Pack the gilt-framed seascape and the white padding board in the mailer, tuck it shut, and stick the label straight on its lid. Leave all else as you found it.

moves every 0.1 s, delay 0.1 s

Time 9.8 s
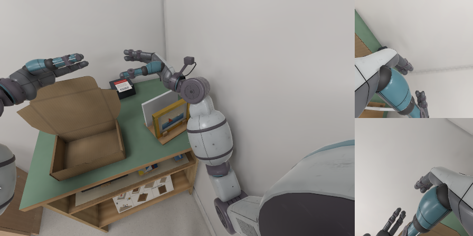C547 R459563373401490486486499599119t521486652i530630654m506630655e553654283 L427555361583488554545458421119t521513652i530370654m506370654e392628226 E468547

hold
R500495500e505496503 L500494500
R501484499501500501500e512486506 L501483499501500501500e503487501
R501472499e516474508 L501471498e505477501
R501467498501500500500e516468507 L502467498501500501500e506471500
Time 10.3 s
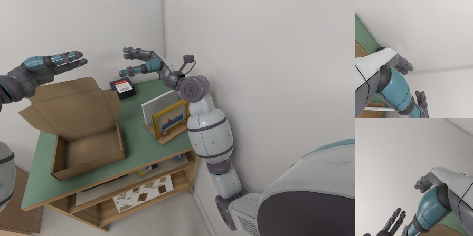C547 R459561374402489486486498599119t521486652i530630654m506630655e554655286 L426553362583488554545459421119t521513652i530370654m506370654e391629228 E468547

R501502500500500500500 L501501500500500500500e499501500
L503477498e493494507
Le495491506
hold
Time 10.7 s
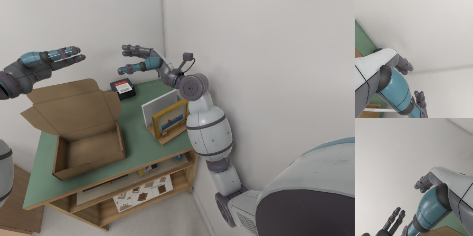C547 R458560374402488486486497599119t521486652i530630654m506630655e555653288 L426551363584488554545460421119t522514652i530370654m506370654e391627229 E468547

hold
R502499500
E513495
E540485
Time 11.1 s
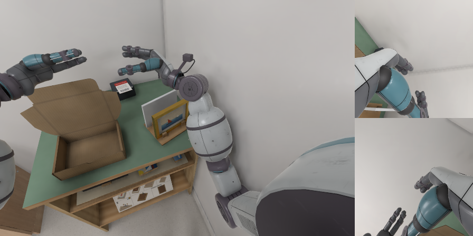C547 R459561375402488486486497599119t521486652i530630654m506630655e555653287 L426552363584488554545459421119t522514652i530370654m506370654e391627229 E468547

E575472
E606461
E626454
E630452
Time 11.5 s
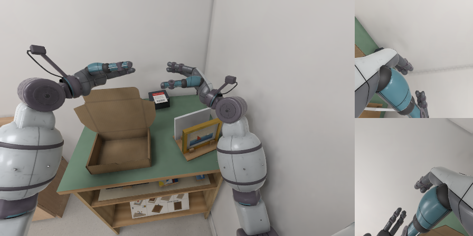C540 R505563380402489516517497599119t521486652i530630654m506630655e570656268 L470555379596488526519459411119t522514652i530370654m506370654e397630261 E486540

E618457
E589467
E553480
hold
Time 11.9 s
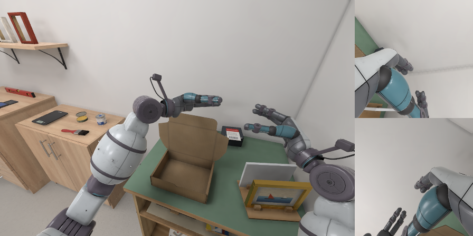C530 R573567361420489559560497580119t521486652i530630654m506630655e581660231 L542559376597488480477459412119t522514652i530370654m506370654e423634304 E513530

hold
hold
hold
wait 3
B500503498
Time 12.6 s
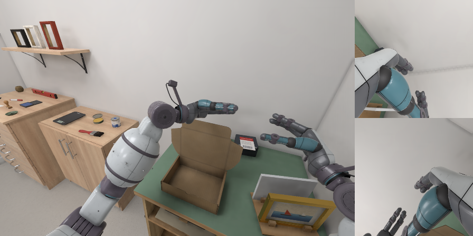C529 R580568357423489563564497577119t521486652i530630654m506630655e581660227 L550559373596488474472459413119t522514652i530370654m506370654e428634308 E516529

B499506496
B499510493
B499514490
B499518487
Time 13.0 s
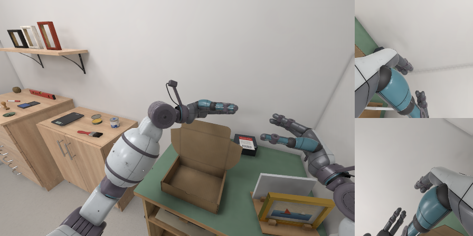C529 R580568357423488563564497577119t521486652i530630654m506630655e581660227 L550559373596488474472459413119t522514652i530370654m506370654e427634308 E516529

B498522485
B498525483
B498528480
B498530478
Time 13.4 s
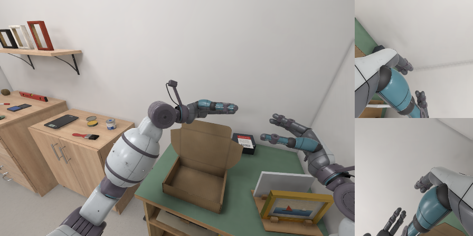C529 R580568357423489563564497577119t521486652i530630654m506630655e582660227 L550559373596488474472459413119t522514652i530370654m506370654e428634308 E516529

B498533476
B498535475
B498537474
B497538473
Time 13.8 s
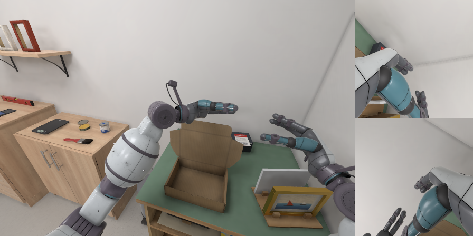C529 R581568357423489563564497577119t521486652i530630654m506630655e582660228 L550559373596488474472459413119t522514652i530370654m506370654e428634308 E516529

B497539471
B497540471
B498540471
B498540471
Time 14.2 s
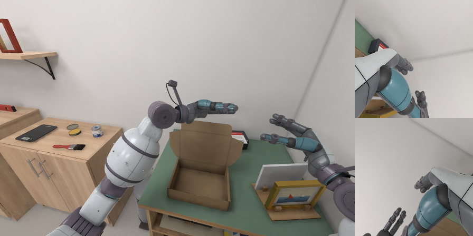C529 R581568357423489563564497577119t521486652i530630654m506630655e581660227 L550559373596488474472459413119t522514652i530370654m506370654e427634309 E516529

B497540472
B497539473
B497537473
B498535474
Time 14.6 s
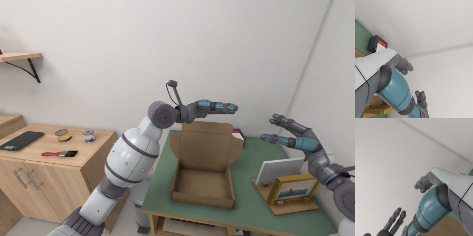C529 R581568357423489563564497577119t521486652i530630654m506630655e583660228 L550559373596488474472459413119t522514652i530370654m506370654e429634308 E516529

B498534476
B498531478
B498528479
B498525482
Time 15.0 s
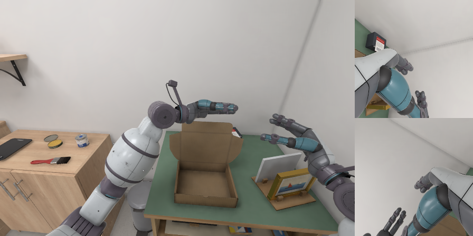C529 R581568357423489563564497577119t521486652i530630654m506630655e582660227 L550559373596488474472459413119t522514652i530370654m506370654e428634308 E516529

B498523484
B498519487
B499515489
B499511492
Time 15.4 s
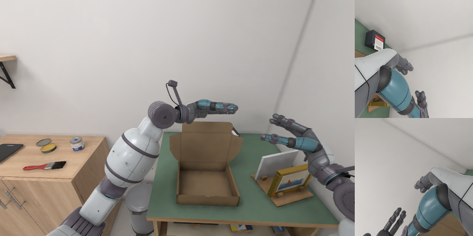C529 R581568357423489563564497577119t521486652i530630654m506630655e581660227 L550559373596488474472459413119t522514652i530370654m506370654e428634309 E516529

B499507494
hold
hold
hold
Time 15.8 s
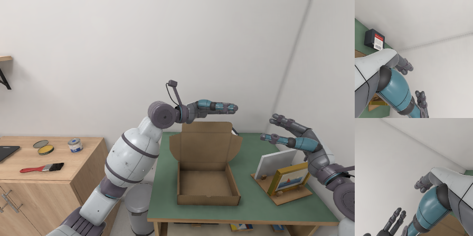C529 R581568357423489563564497577119t521486652i530630654m506630655e581660227 L550559373596488474472459413119t522514652i530370654m506370654e428634309 E516529

hold
hold
hold
hold
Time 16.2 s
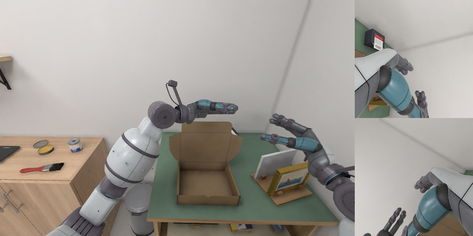C529 R581568357423489563564497577119t521486652i530630654m506630655e581660227 L550559373596488474472459413119t522514652i530370654m506370654e427634309 E516529

hold
hold
R500492500501500500500e506494498 L500492499501500500500e502494500
R499480499e513482495 L499479498e503484498
R500469497502500499500e516471493 L499468497502500499500e503472496
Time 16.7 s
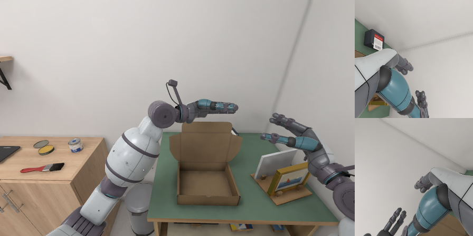C529 R581567358423488563564496577119t521486652i530630654m506630655e582661227 L550558374596488474472460413119t522514652i530370654m506370654e428635309 E516529

R500470497e514468491 L500469497e502469493
R500477499e511470490 L500477499e502472491
R500487501e507473487 L500487502499500501500e501476488
R501501503498500501500e505481485 L501502504498500501500e500486486
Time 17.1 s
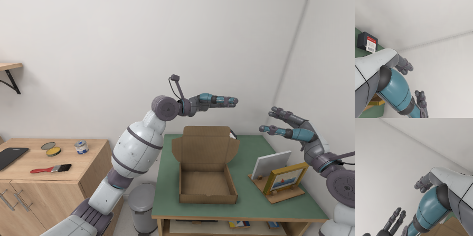C529 R583565366423487563564494577119t521486652i530630654m506630655e590659235 L552556382596488474471462412119t522514652i530370654m506370654e432634317 E516529

R500509503497500501500e504492489 L501510503498500501500e501497490
L501510502e501503496
R500501501
R500495500
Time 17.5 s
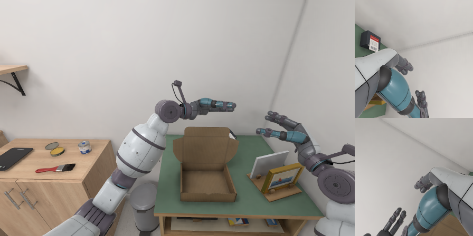C529 R584571371423488563564498577119t521486652i530630654m506630655e593658233 L554563387596488474472459413119t522514652i530370654m506370654e433634316 E516529

hold
E492506
E469522
E443540
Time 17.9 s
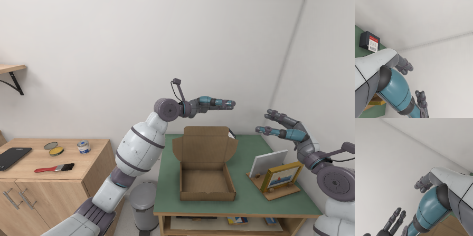C530 R582570372423489562563497578119t521486652i530630654m506630655e593658235 L551562388596489476473459413119t522514652i530370654m506370654e432634316 E515529

E426551
E433546
hold
hold
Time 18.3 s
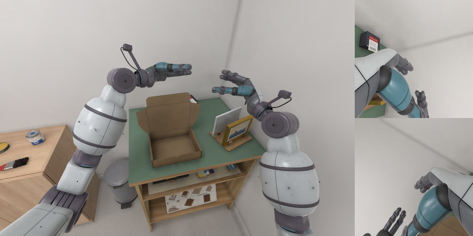C540 R540566389409489539540497592119t521486652i530630654m506630655e588653260 L506557397599489502497459409119t522514652i530370654m506370654e411629295 E500540

hold
hold
hold
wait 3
Li498500500m500516500
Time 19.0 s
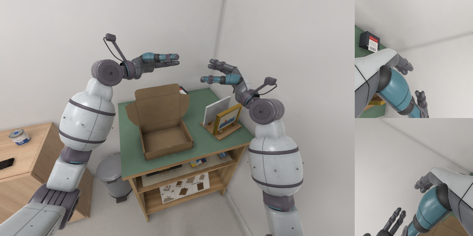C542 R533565391407489535536497593119t521486652i530630654m506630655e586653264 L499557397599489506501460409119t522514652i530370654m506370654e408629291 E497542

Li495500500m500547489
Li493500499m502569461
Li494500499m503558442
Lm503530451
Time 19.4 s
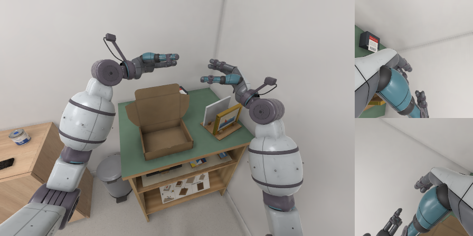C542 R533565391407489535536497593119t521486652i530630654m506630655e586653264 L499557397599489506501459409093t522514652i524371653m506429632e408629291 E497542

hold
Lm500501492
hold
hold
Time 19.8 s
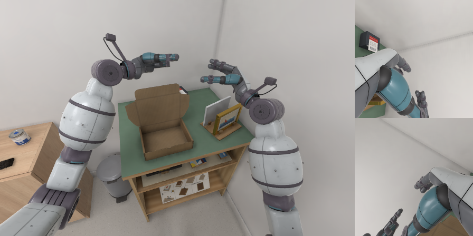C542 R533565391407489535536497593119t521486652i530630654m506630655e586653264 L499557397599489506501460409085t522514652i522371653m509446593e408629291 E497542

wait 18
R507487487 L513510503501498507500t500499500i499507502
R515473474 L526521506502495514500t500496501i499512502
R520465467 L534525507503494518500t500493502i500514502
R520466466 L536527507503494519500t500490501i500513500
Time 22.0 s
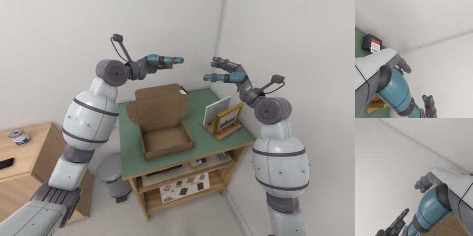C542 R537558384407489536536497593119t521486652i530630654m506630655e590652264 L506563399599501510510462408079t522512652i521380654m509446593e410627294 E497542

R519467467 L535527508504494519500t500489501i500511500
R518467468 L534528508504494518500t500489500i500511500
R517466468 L535529507504494518500t500490499i500511500
R518466468 L536529507504493518500t500490499i500511500
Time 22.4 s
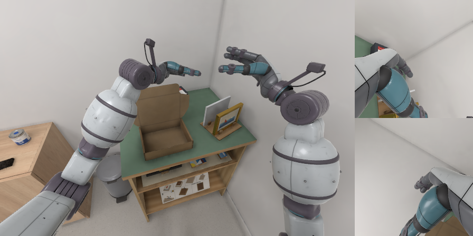C542 R544546372407489536536497593119t521486652i530630654m506630655e596650264 L518574402596523518524470408061t522500654i521392655m509446593e415626298 E497542

R518466468 L537528507504493519500t500490500i500511500
R517469470 L537529506504494519500t500490500i500505500e523491516
R511480480 L536529506504494518500t499489500i500505500e513481521
R504493493 L535530506504494518500t499489500e516481521
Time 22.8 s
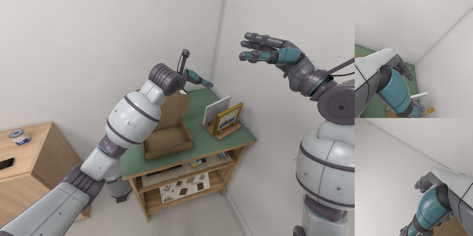C542 R552531358407488536536497593119t521486652i530630654m506630655e606644267 L535588406583548529540486409040t522486653i522405655m509446593e426621306 E497542

R499499500 L533529507504493518500t500499500i500505500e526487517
L534529506504494518500t501490499i502514498m500500497e534491514
L535527505505494518500t501500500i500501500m500499500e536492512
L535527503505494518500i500498500m500500501e538491511
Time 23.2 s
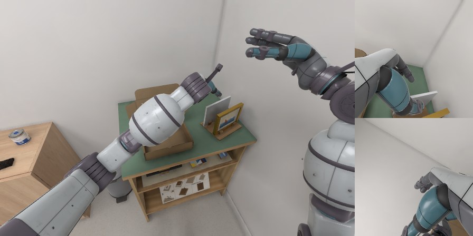C542 R553530357407489535536497593119t521486652i530630654m506630655e607643267 L548602409565565539549503413027t522477653i523414654m509446591e438617312 E497542

L533526503505494518500t500500501i499493501m500500502e539491510
L531525504505494518500e540489509
L531527503504494518500e539485510
L531524503505494518500e536473516
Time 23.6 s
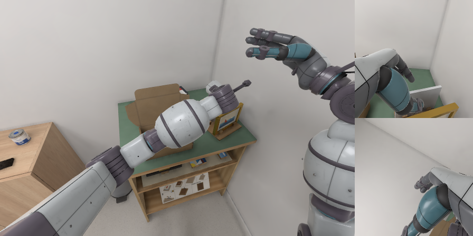C542 R553530357407488535536497593119t521486652i530630654m506630655e607644267 L559612411546575547552520417030t522477654i522409655m509446593e450614316 E497542

L530523502505494518500e534464520
L526521502505494516500e534463518
L515513501503496510500e524476510
L505504501
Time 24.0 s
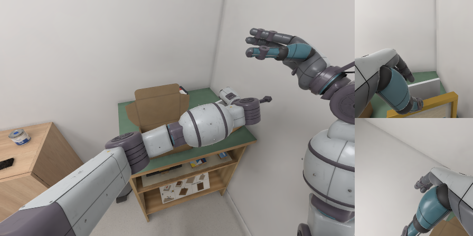C542 R553530357407488535536497593119t521486652i530630654m506630655e607643267 L570622412522580556552539424029t522476654i522408655m509446593e465601322 E497542

hold
L499500499499500500500
hold
hold
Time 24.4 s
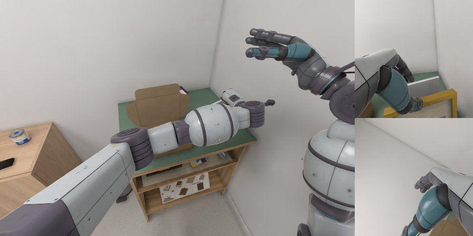C542 R553530357407489535536497593119t521486652i530630654m506630655e607644267 L571624413518580557552542425029t522476654i522408655m509446593e468599323 E497542

hold
hold
L503515503t499494500i500504500e502493504
L507530507t499493499i500505500e506487506
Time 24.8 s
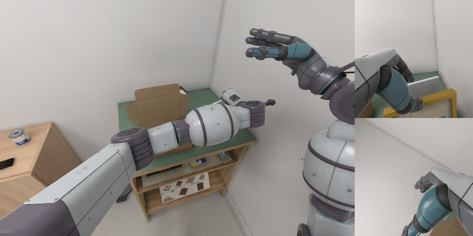C542 R553530357407488535536497593119t521486652i530630654m506630655e607644267 L571624413518580557552542425029t522476654i522408655m509446593e467599323 E497542

L508534508t500493499e509487505
L506525507t500494500i501505500e509494501
L503514504t500497500i501505500
L500506500t500497500i501505500
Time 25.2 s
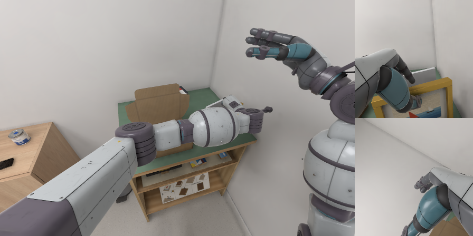C542 R553530357407488535536497593119t521486652i530630654m506630655e607643267 L574635415518580557552542425019t521469653i522413655m509446593e471594325 E497542

L500500499500501500500t500496500i500505500
Li500505500
Lt500496500i500505500
Lt500496500i501505500
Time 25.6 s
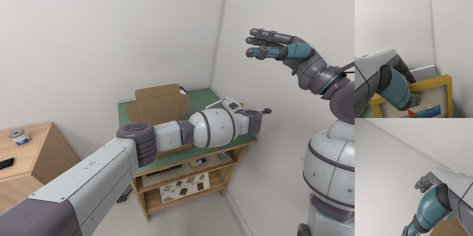C542 R553530357407489535536497593119t521486652i530630654m506630655e607644267 L575637416518580557551542425011t522464653i523420655m509446593e471595325 E497542

Lt500501500i501505500
Lt500501500i501505500
Li500505500
Lt500499500i500503500
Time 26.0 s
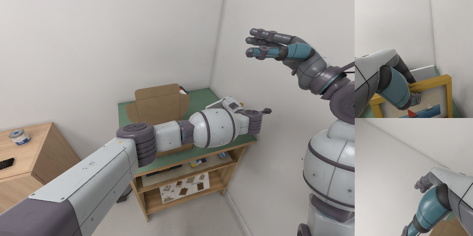C542 R553530357407488535536497593119t521486652i530630654m506630655e607644267 L574637416518580557551542425008t521464653i524425655m509446593e471595325 E497542

Lt501491498i501506498m500500499
Lt502480495i503516494m500500496
L500498500t502476493i503519492
L500487500t502478493i503518493m500500496
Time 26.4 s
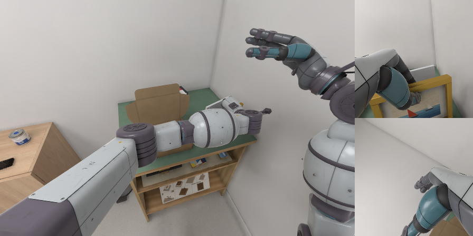C542 R553530357407488535536497593119t521486652i530630654m506630655e607644267 L574637416518580557551542425003t522461653i525430654m509445592e471595325 E497542

L499474500t502478493i504520492m500500496
L493466499499501499500t502476492i504522491m500500496e487486508
L484465496497502498500t503473490i505525488m500500496e475483511
L470466493495503496500t504472490i504526488m500500496e456482513
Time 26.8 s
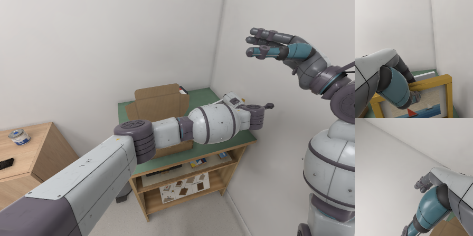C542 R553530357407488535536497593119t521486652i530630654m506630655e607643267 L574628415519580556551541424001t521459653i526430654m509445586e468592326 E497542

L458469489494505495500m500500496e442487510
L449475487493505495500m500500496e434493505
L447478485493505495500e435496500
L447483483494505496500m500499497e436498495
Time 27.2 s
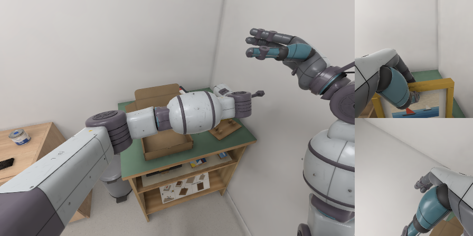C542 R553530357407488535536497593119t521486652i530630654m506630655e607644267 L559616411527583549549532419000t519459653i525431654m509445582e447587330 E497542

L446487483495505497500e436498491
L445491483495505498500e437498487
L444494483495505498500t507472490e438498483
L444498483495504498500e439497480
